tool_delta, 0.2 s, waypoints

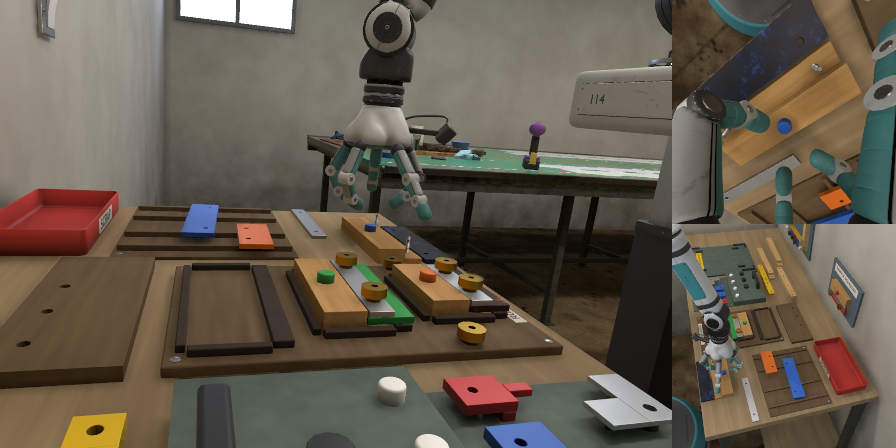R 67 143 749, 0 100 0, -97 0 -25, 54, tips 0 -35 136, 111 -36 131, 20 29 136, -21 28 136, -111 -36 131. Base. Camera 195, 2 23 97, 100 -8 0

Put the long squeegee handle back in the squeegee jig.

R501500503500500500501t500500500i502499498m500500500r500500500l497499497 B500500500
